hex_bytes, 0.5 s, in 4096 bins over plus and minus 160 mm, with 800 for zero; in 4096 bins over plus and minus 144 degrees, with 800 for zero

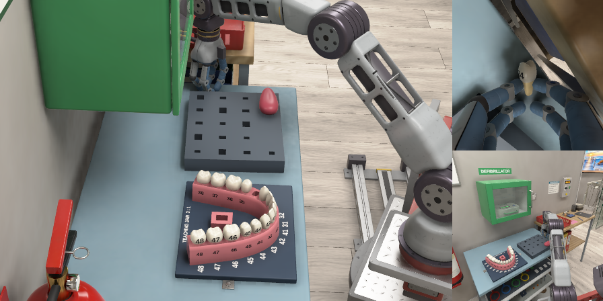R -18 1084 1724, 2 100 -1, 62 -1 78, 11, tips 18 -13 146, 18 15 146, -18 11 145, -18 -11 145. Base. Camera 1100, 2 60 80, 100 -3 0

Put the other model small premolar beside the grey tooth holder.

7577796D47FF8017B7FFF80080C7F88007E97F88007E87FA8008117F9800800800
